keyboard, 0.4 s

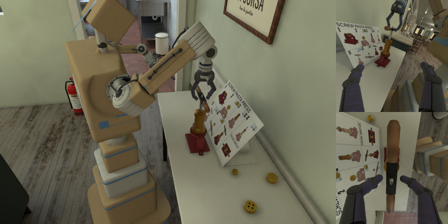R 166 572 881, 0 100 0, -99 0 -13, 39, tips 0 -29 146, 0 26 146. L -26 630 1192, 44 18 -88, -82 -33 -47, 126, tips 0 75 146, 0 -74 147. Base. Camera 886, 0 60 80, 100 0 0

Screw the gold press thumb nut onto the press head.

R> r3 z6 thumb 0 3 0 index 0 -2 0
